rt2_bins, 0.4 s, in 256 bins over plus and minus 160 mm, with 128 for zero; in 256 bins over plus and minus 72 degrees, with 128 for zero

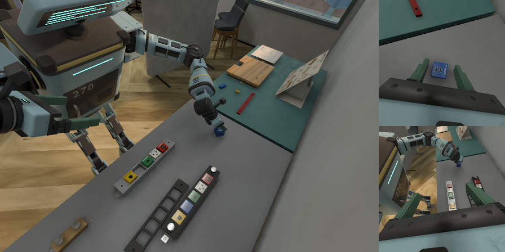R 423 -211 466, -4 83 -55, 100 7 3, 110. L 599 367 75, 36 54 -76, 84 -55 0, 60. Base. Camera 811 -338 805, -34 58 -74, 80 59 10

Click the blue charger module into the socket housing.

0 128 128 128 128 128 128 0 128 127 110 128 128 128 115 128 128 128
